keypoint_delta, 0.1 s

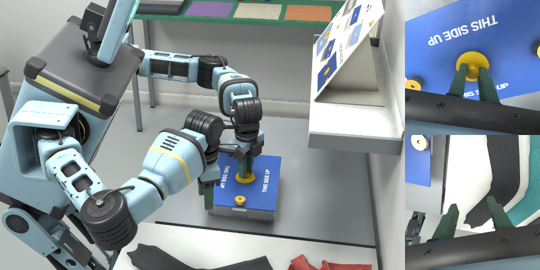R -13 855 1057, 0 100 0, 25 0 -97, 50. L 104 940 1280, 0 100 0, 66 1 75, 21. Base. Camera 1041, -1 53 85, 100 2 0

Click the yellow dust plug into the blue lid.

R500500500 L500502500487500486513500515 B500500500
